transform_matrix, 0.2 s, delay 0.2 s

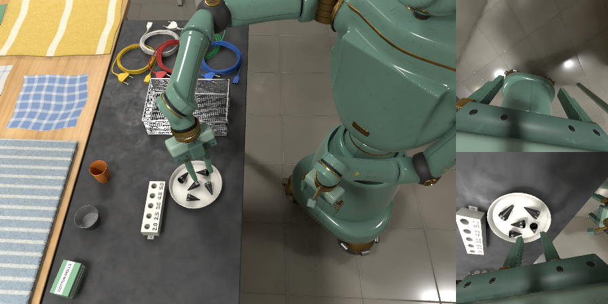R 624 -172 927, 8 37 -93, -98 21 0, 34. L 347 36 670, 0 0 -100, 0 -100 0, 110. Camera 857 235 1774, -33 -41 -85, -74 67 -4
right matrix: -0.198 -0.977 0.083 0.624 -0.906 0.215 0.366 -0.172 -0.375 -0.003 -0.927 0.927; gripper: 0.034
left matrix: 1.000 -0.001 0.000 0.347 -0.001 -1.000 0.003 0.036 0.000 -0.003 -1.000 0.670; gripper: 0.110

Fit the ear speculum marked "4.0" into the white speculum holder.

right matrix: -0.197 -0.977 0.084 0.624 -0.906 0.214 0.366 -0.161 -0.375 -0.004 -0.927 0.909
left matrix: 1.000 -0.001 0.000 0.347 -0.001 -1.000 0.004 0.036 0.000 -0.004 -1.000 0.670
